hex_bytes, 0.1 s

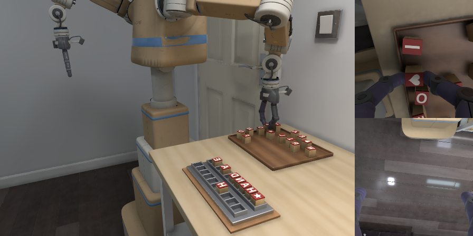R -487 144 1111, 0 100 0, 42 0 -91, 126, tips 0 -74 146, 0 74 147. L 333 357 909, 0 100 0, 23 0 -97, 18, tips 0 18 146, 0 -17 146. Base. Camera 395, -2 33 94, 100 5 0

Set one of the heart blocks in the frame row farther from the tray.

8008008008008008000008008008008008008007FD801775800800800F8E80080D8098007F3807800800800
